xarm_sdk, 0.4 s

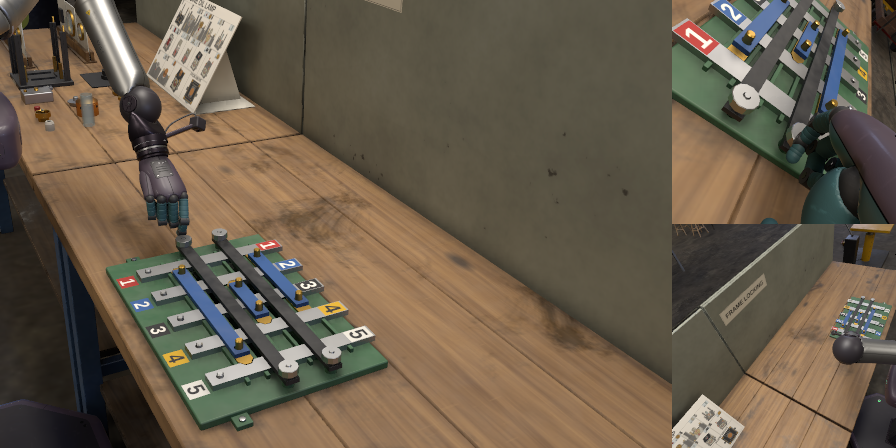R 381 -165 41, 0 -1 -100, 0 -100 1, 35, tips 15 10 114, 15 76 114, 6 44 75, -10 40 66, -21 39 59. Base. Camera -18 -1391 702, 47 76 -45, 86 -50 5
arm.set_servo_cartesian([381.4, -165.2, 41.4, 179.4, -0.1, -0.2])
arm.set_gripper_position(307)
arm.move_thumb(15.2, 10.1, 113.9)
arm.move_index(15.3, 75.8, 113.6)
arm.move_middle(5.6, 43.6, 74.7)
arm.move_ring(-9.7, 40.5, 65.9)
arm.move_little(-21.0, 38.8, 59.2)
base.move(0.0, 0.0, 0.0)

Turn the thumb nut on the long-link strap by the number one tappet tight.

arm.set_servo_cartesian([383.9, -194.8, 39.2, 179.7, 0.0, 0.1])
arm.set_gripper_position(332)
arm.move_thumb(15.3, 10.0, 113.9)
arm.move_index(14.3, 81.8, 115.0)
arm.move_middle(5.6, 43.7, 74.8)
arm.move_ring(-9.8, 40.3, 65.4)
arm.move_little(-20.7, 38.8, 59.2)
base.move(0.4, -0.1, 0.0)
